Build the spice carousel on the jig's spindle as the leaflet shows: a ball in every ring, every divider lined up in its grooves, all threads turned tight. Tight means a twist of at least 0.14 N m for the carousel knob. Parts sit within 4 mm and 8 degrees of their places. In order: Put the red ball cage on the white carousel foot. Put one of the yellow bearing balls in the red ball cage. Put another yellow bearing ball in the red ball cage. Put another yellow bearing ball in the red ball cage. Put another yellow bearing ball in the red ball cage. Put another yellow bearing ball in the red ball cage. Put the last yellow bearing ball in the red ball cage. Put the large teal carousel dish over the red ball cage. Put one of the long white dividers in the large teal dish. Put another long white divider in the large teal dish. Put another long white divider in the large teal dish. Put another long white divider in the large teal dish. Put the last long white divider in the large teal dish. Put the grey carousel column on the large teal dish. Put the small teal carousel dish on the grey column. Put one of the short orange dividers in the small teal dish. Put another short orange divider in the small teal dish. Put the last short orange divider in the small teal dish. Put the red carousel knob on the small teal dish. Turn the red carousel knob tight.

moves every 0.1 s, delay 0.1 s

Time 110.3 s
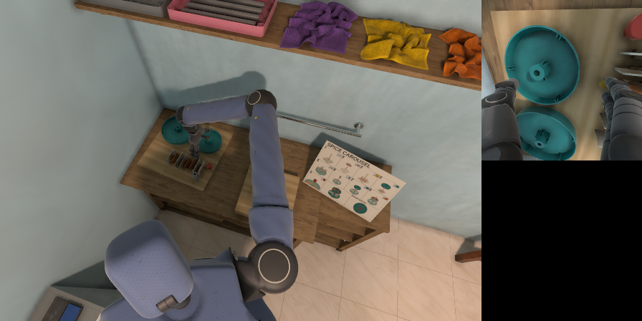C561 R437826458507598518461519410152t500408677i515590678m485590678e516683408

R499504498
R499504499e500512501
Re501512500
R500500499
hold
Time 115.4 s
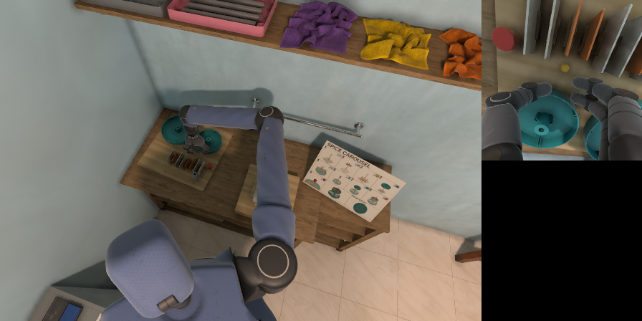C561 R432828447500600500402500519076t500451677i515549679m485549679e523700408

R497472509500472494500t500473498i500524498e472463502
R502482506500467494500t500488497i500511497m500511497e477470500
R504487505501465495500e484476499
R506492503502464496500
R506494502503463496500
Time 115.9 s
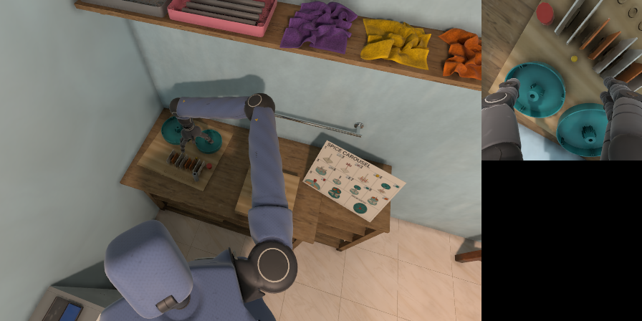C561 R432818452508600503408509463152t500409677i515589678m485590678e515684408

R506495502503464496500e501492500
R506495504503466496500
R507497506504468497500
R506502507504474498500
R505506507504482498500
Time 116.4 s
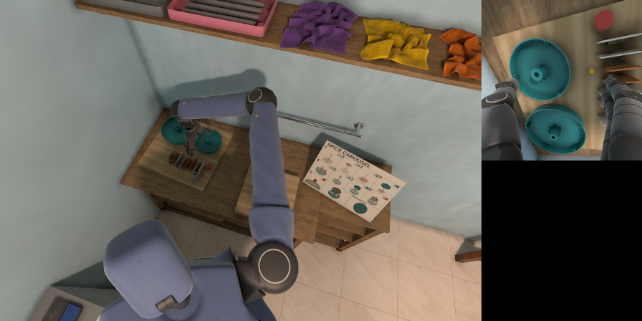C561 R436816455509599515449517416152t500408677i515590678m485590678e517678408

R502508505503490499500
R500509501
R500506499500499500500
hold
hold
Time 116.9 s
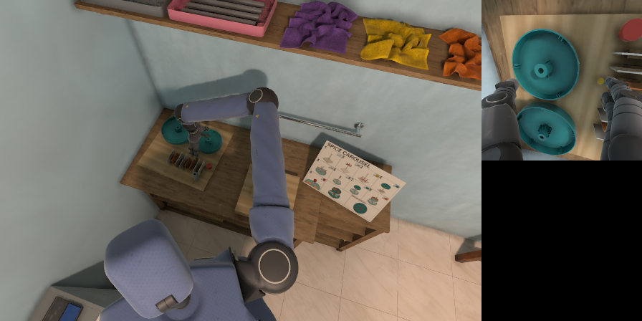C561 R437821457508598518462520410152t500408677i515590678m485590678e517680408

hold
R499499499
hold
hold
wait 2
R500501499
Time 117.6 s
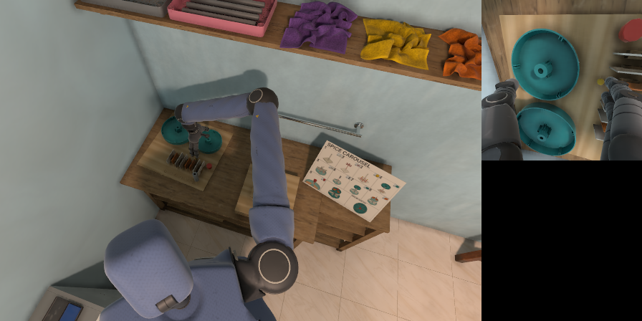C561 R437821457508598518461520410152t500408677i515590678m485590678e517680408

R500503499
R500504500501501500500
R499504500
R499504499500500500500
R499504499
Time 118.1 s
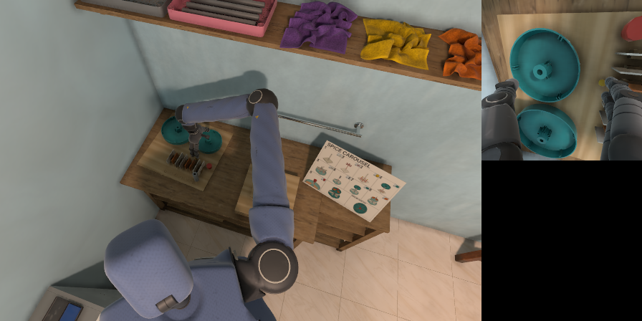C561 R437823457508598519461520410152t500408677i515590678m485590678e517682408

R499504499e496504500
R499504498
R499504498
R500504499
R500505499
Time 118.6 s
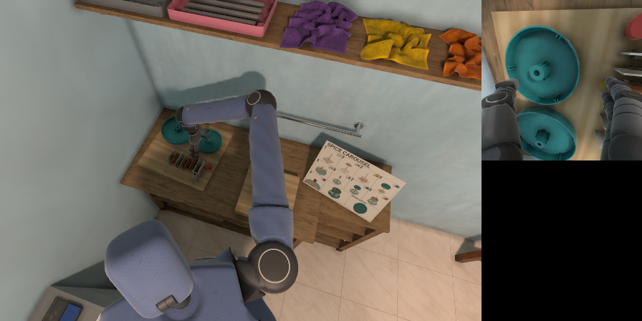C561 R437826457508598518461520410152t500408677i515590678m485590678e516683408

R500504499
hold
hold
hold
R501499502
R503499506
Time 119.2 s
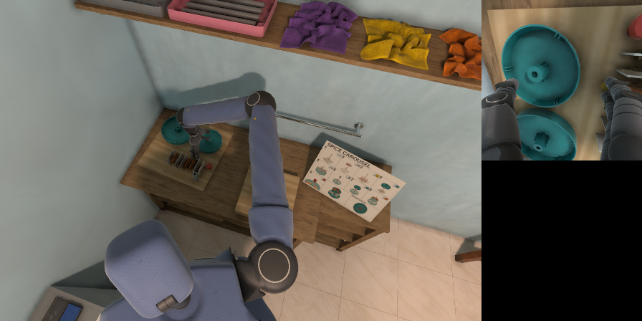C561 R437828458508598518461520410152t500408677i515590678m485590678e516684408

R504499508
R503498509e505509500
R503498508e505514501
R504498508e506514502
R503497509
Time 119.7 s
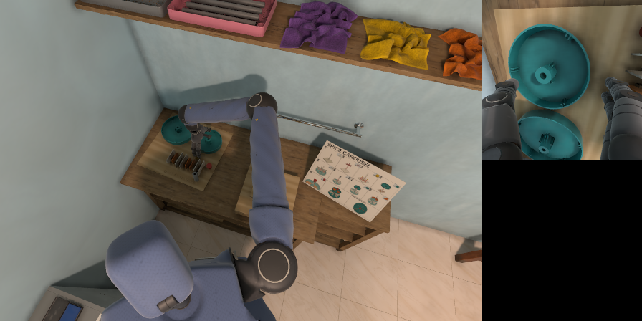C561 R439828462508598518461520410152t500408677i515590678m485590678e518687409

R503501505
hold
hold
hold
R499488500t500508500i500491500m500492500
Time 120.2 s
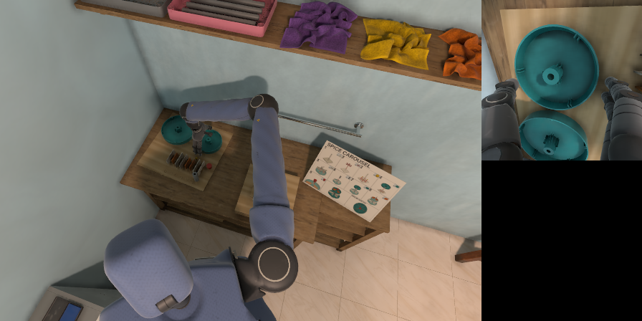C561 R441828465508598518461520410152t500408677i515590678m485590678e519688409

R499478499500503500500t500512500i500488500m500488500
R497477495499513501500t500511500i500489500m500489500
R495485490498524501500t500509499i500489499m500489499
R494497489497531501500t500507500i500489500m500489500
R493507488497534502500t500506500i500489500m500489500e487521501
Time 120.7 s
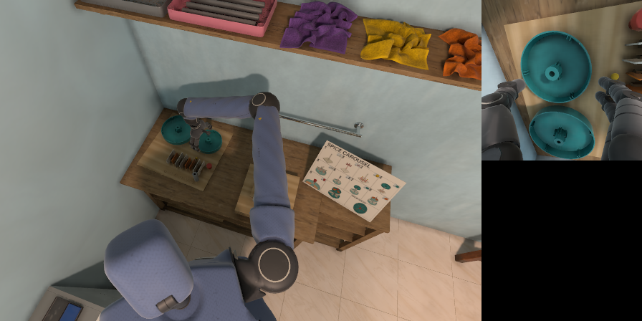C561 R439820462510598515440518422129t500423677i515574678m485574678e517688409

R495510487497535503500t500506500i500488500m500488500e491521501
R495507486497536505500t500507500i500488500m500488500e499520501
R496504484497536506500t500508500i500488500m500488500
R496503482497535507500t500508500i500488500m500488500e511507500
R495504480498533507500t500509500i500488499m500488500
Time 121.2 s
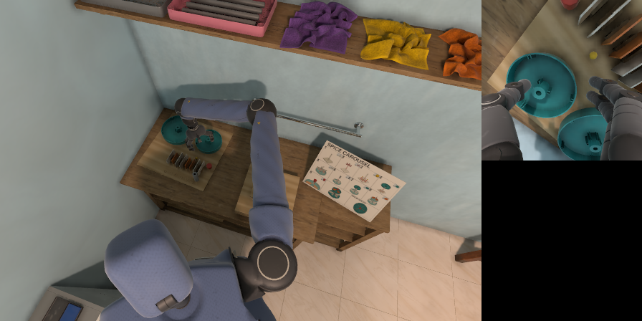C561 R437825455508600502403508477101t500433677i515556678m485557678e520696409

R492505478499530506500t500509500i500488494m500488495
R492511479500525505500t500509500i500488488m500488489
R492513484500518504500t500509500i500487484m500487483
R495514489500510503500t500509499i500489488m500489487
R498512495t500511493i500490493m500490492
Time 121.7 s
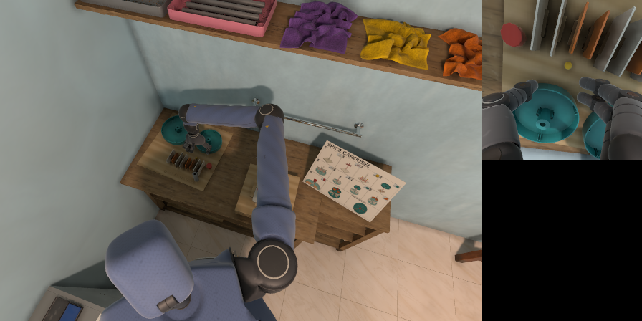C561 R433830445499600500403499523066t500447677i515535664m485536665e527704408

R499507498500501500500t500512488i500491498m500490498
Rt500512484i500487499m500488499
Rt500512488i500495500m500490500
Rt500509493i500495500m500495500
Rt500507498i500497500m500497500
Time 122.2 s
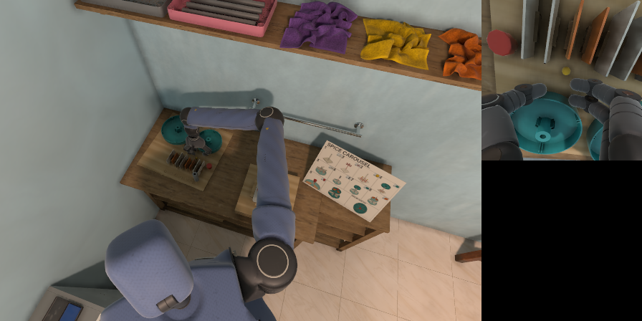C561 R433833445499600500403499525033t500466660i515522660m485521660e527706408

Rt500506500
Rt500505500
Rt500507500
Rt500506500
Rt500506500
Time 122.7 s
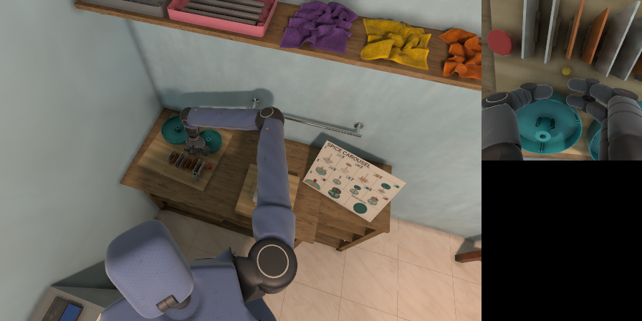C561 R433833445499600500403499524021t500476659i515519660m485519660e527706408

R500497499t500501499i500498500m500498500
R499491498500502500500t500502500i500499500m500499500
R498484496500505500500t500501499i500499499m500498499e502493500
R495481492500511500500t500499500i500500501m500501500e501493500
R494482489500517500500t500501500i500500501e501498500
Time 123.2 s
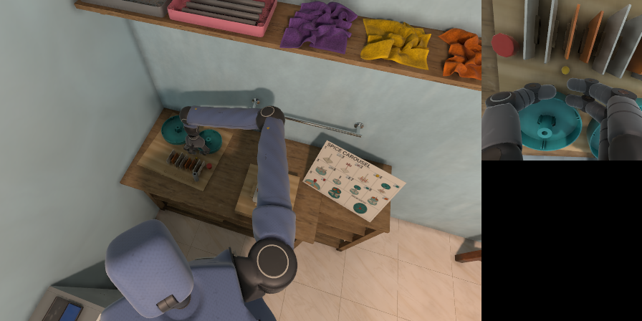C561 R432829444499600500405499530015t500480658i515518659m485517660e528703408

R493490488500518500500i500500501m500501501e498504500
R495498490500514500500
R496504494500508500500
R498507497
R499504499
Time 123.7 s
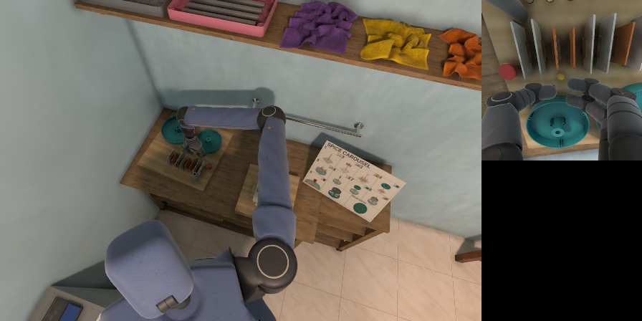C561 R430827440499600501414498552015t500480658i515518661m485519660e527705408

R500501499500500500500
hold
hold
hold
hold
R500501499
